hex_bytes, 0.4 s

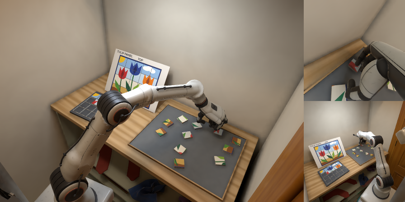R 354 807 809, 2 99 13, 97 1 -22, 31, tips 23 30 157, 23 102 159, 9 62 105, -14 57 94, -31 55 84. Base. Camera 858, 2 62 78, 100 -4 0

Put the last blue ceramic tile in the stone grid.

7DFA6988E7B17FBA74C57800800800800800800800800800800800800800800800800800800
